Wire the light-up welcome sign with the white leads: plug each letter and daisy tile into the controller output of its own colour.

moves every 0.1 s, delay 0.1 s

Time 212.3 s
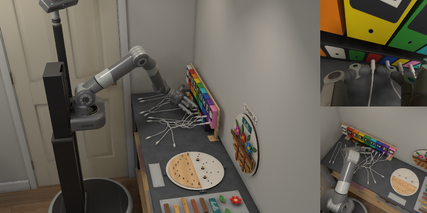C530 R561817781581558493511473404012t500481658i530625657m500516660r470622660e473701731

Rt500498500m500495500
Rt500499500m500499500
Rt500507496i500498502m500489494r500501499
Rt500515492i500494505m500479486r500498502
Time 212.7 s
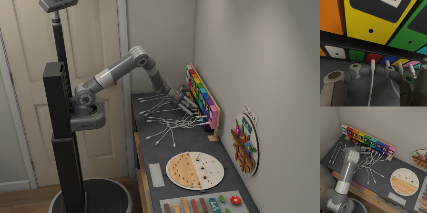C530 R561817781581558493511473404009t500480658i530625657m500513660r470621660e473701731

Rt500520488i500492507m500472479r500494505
Ri500492506r500492506
Rt500519489i500492506r500491506
Ri500492506m500472480r500493505
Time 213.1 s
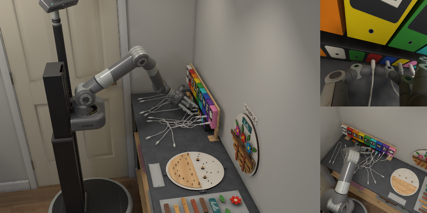C530 R561817781581558493512473404005t500483657i530615665m500512659r470614666e473701731

Ri500492505r500492505
R500500499i500492505r500492505
Rt500519488i500507495m500471479r500507494
Ri500517487r500516488
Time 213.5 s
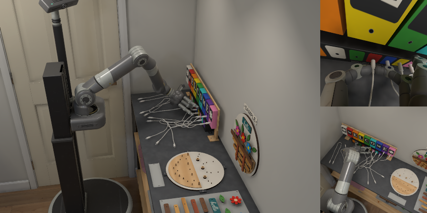C530 R561817781581558493512473404005t500484657i530609669m500512659r470610668e473701731

Rr500516488
Ri500511491
hold
Rr500502498
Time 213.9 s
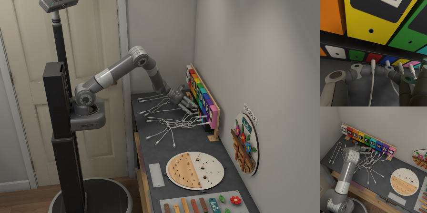C530 R561817781581558493512473404005t500484657i530625657m500512659r470625657e473701731

hold
hold
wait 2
R501501499
R502503499
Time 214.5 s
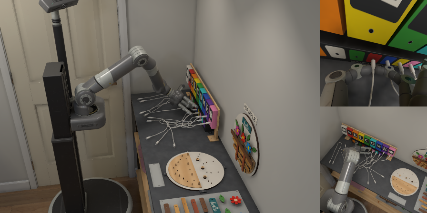C530 R561817781581558494512473404005t500484657i530626655m500512659r470626656e473701731

R505503499e504505496
R508501499
R511499499
R512499499
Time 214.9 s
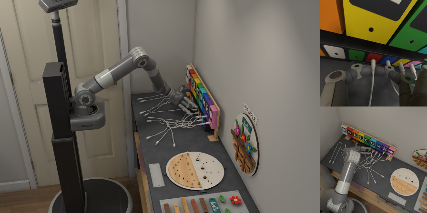C530 R561818781581558494512473404005t500484657i530626655m500512659r470626656e474702730

hold
R509501498
R508501498
R507501498
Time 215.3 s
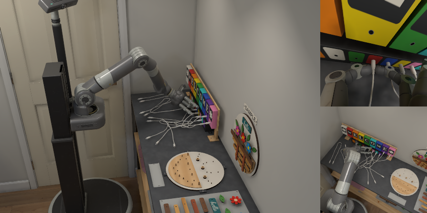C530 R562818781581558494512473404005t500484657i530626655m500512659r470626656e474702730

hold
hold
R504501499t500492501i500498501m500510501r500498502
R502501500t500491502m500512501
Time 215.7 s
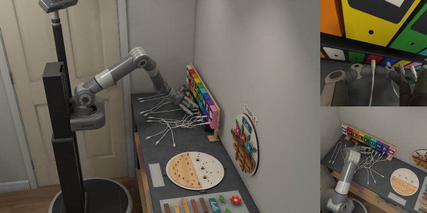C530 R562818781581558494512473404006t500483657i530626656m500512659r470626656e474702730

R501501500500500500500t500490502i500499501m500514502
R498499500m500508501
R491493499500500501500t500499500
R484487498500499503500m500499500
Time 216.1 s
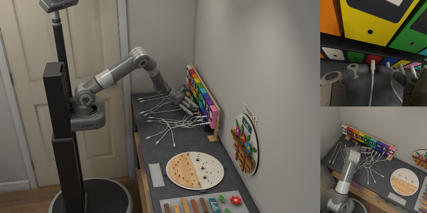C530 R562817781581558493511473404026t500475658i530625657m500525660r470624657e474702730

R478482496501499507500t500502500m500497500
R473480495501499510500
R468480494501495512500t500501500m500497500r500501499
R466480492501490514500r500501498e476466471
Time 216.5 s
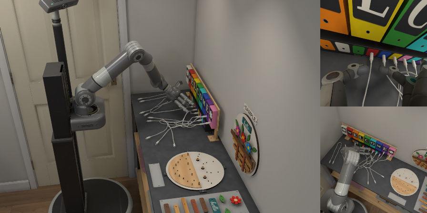C530 R551810780574567496517476404022t500476658i530625657m500522660r470623658e468692726

R467482490501484512500m500499500e475469465
R469485490501479509500r500501499e475473464
R472488490502474506500
R474490490503470504500
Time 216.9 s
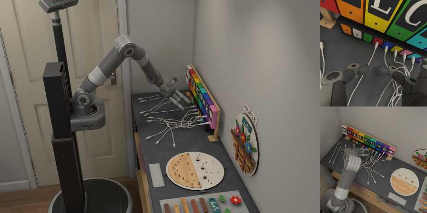C530 R536803776562577516545482412021t500477658i530625657m500521660r470625657e457678713

R474491489503469503500
R474491489503469503500
R475492490503468504500
R478493491502468504500
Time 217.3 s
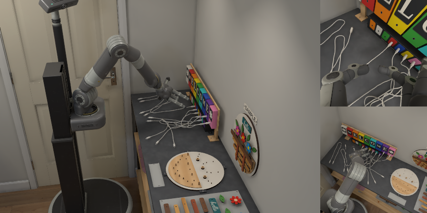C530 R523798772541578546584488446021t500477658i530625657m500521660r470625657e447672692

R483495491501469503500
R486497492501469502500
R489500492501468502500
R492502492500468501500
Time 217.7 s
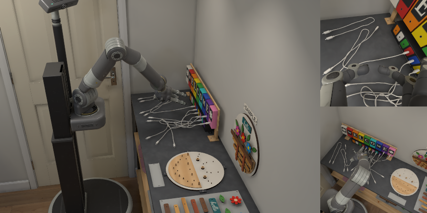C530 R516797769517579559598490485021t500477658i530625657m500521660r470625657e446673687

R494502493500469500500
R494502494500469500500
R493503493500469501500
R493503494499469501500
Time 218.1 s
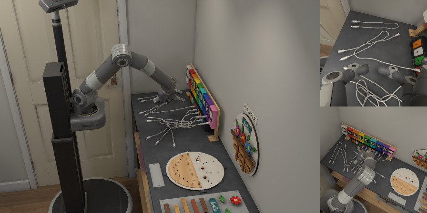C530 R512797766488579560594490532021t500477658i530625657m500521660r470625657e454680683

R493502496499469500500
R493502496500469500500
R493502496500468500500
R493502496500468500500
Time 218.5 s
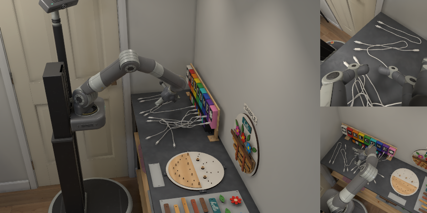C530 R508798763462579548569490571021t500477658i530625657m500521660r470625657e464688685

R492502497500469500500
R491503497499470500500
R491505497499471500500
R491507498500473500500
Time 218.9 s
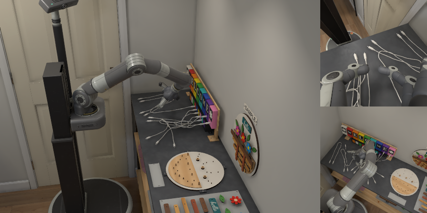C530 R504799761445579526529490595021t500477658i530625657m500521660r470625657e472696691

R491514498500479500500
R491520498500485500500
R490528499499491500500
R491530500499496500500
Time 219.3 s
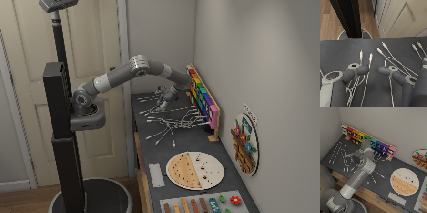C530 R500808760440579508500490599021t500477658i530625657m500521660r470625657e477703699

R494520500
hold
hold
hold
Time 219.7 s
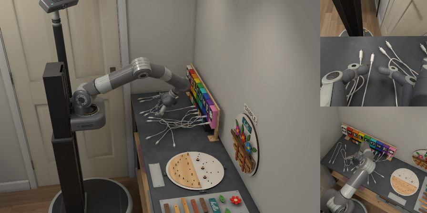C530 R498813760439579507499490599021t500477658i530625657m500521660r470625657e479705699

R492509500500497500500
R484517500500494500500
R484519500500493500500
R489517500500495499500
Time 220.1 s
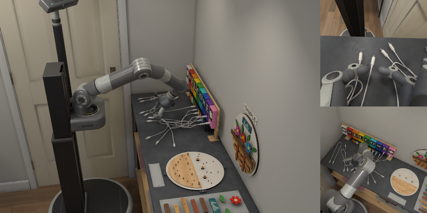C530 R494818760439579504493490599021t500477658i530625657m500521660r470625657e479706700

R493515500500497499500
R496513499500498500500
R498508499
hold
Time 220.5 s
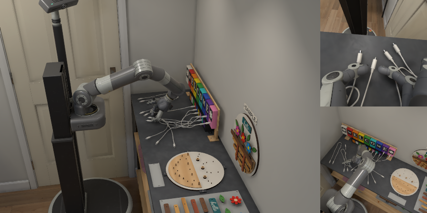C530 R491825759439579501488490599020t500477658i530625657m500521660r470625657e481709701

R500501500
R500501501
hold
hold
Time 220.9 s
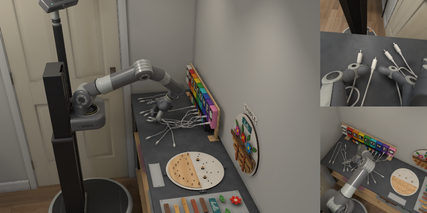C530 R491825760439579501489490599021t500477658i530625657m500521660r470625657e481709701

hold
Rt500504500m500496500
Rm500495500
Rt500504500m500495500
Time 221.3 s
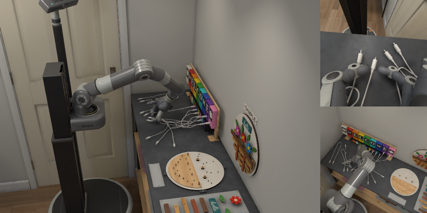C530 R491825760439579501489490599018t500478658i530625657m500519660r470625657e481709701

Rt500504500m500495500
Rm500495500
Rt500503500m500495500
Rt500503500m500495500
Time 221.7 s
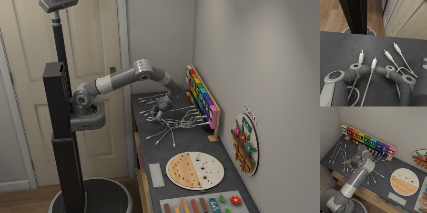C530 R491825760439579501488490599007t500482657i530625657m500512660r470625657e481709701

Rt500504500m500495500
Rt500503499i500499501m500494497r500499501
Rt500510494i500495505m500482489r500494505
R500501499t500517489i500493506m500472479r500493506
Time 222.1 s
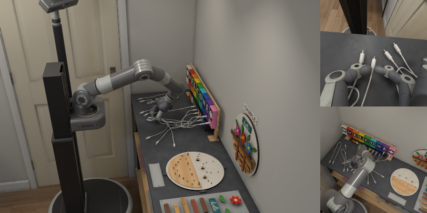C530 R491825760439579501488490599005t500483658i530624657m500511661r470625657e481709701

Rt500520487i500492506m500469476r500493506
R500500500i500491507r500492506
R500496500500500500500i500494504
R500492499i500497502r500492506
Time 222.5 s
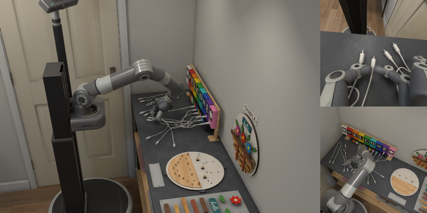C530 R491824760439579502489489599004t500484658i530609669m500511661r470619662e480708701

R499489499t500520486m500468476r500492506
R500488500t500518489i500501499m500472480r500492505
R500488500t500514491i500499500m500477484r500492505
R500489500t500511493m500482488r500492505
